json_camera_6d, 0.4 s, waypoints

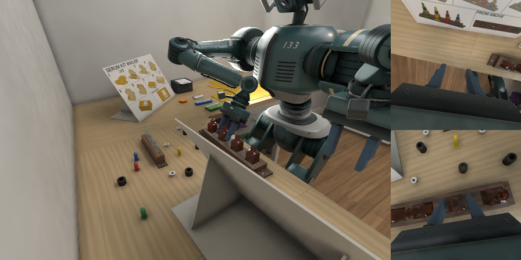R 110 17 780, -42 88 21, -49 -42 77, 47. L 305 55 405, 4 87 49, -49 -41 77, 47. Base. Camera 454, -4 -87 -49
{"right": {"position": [0.110, 0.017, 0.780], "rotation": [-0.765, -0.217, -0.606, -0.489, -0.416, 0.767], "gripper": 0.047}, "left": {"position": [0.305, 0.055, 0.405], "rotation": [-0.868, 0.270, -0.416, -0.494, -0.408, 0.767], "gripper": 0.047}, "base": [0.000, 0.000, 0.000]}

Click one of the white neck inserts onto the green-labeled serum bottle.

{"right": {"position": [0.106, -0.038, 0.742], "rotation": [-0.787, -0.177, -0.591, -0.486, -0.413, 0.770], "gripper": 0.036}, "left": {"position": [0.305, 0.055, 0.405], "rotation": [-0.869, 0.269, -0.416, -0.494, -0.408, 0.767], "gripper": 0.047}, "base": [0.000, 0.000, 0.000]}
